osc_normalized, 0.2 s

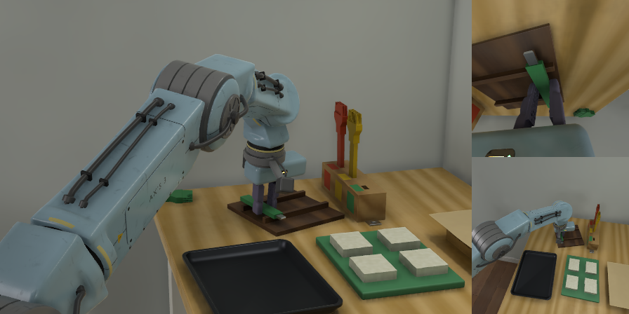R 775 9 30, 8 11 -99, -81 58 -1, 18. Camera -421 -431 528, 88 36 -31, 37 -93 -1

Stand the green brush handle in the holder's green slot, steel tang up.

[-0.001, -0.002, 0.063, -0.084, 0.001, 0.042, 0.99]
